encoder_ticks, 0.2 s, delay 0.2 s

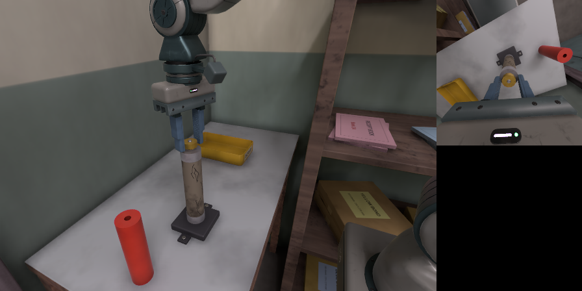R joints 17 10 18 107 -4 63 -161, 492 -13 226, 0 0 -100, 30 95 0, 38. Torso joints 418. Camera 255 323 424, 40 -79 -46, -89 -45 -1
2244,2167,2249,3269,2005,2760,221,38,418

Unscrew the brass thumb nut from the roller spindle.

2194,2166,2192,3267,2015,2762,714,38,418
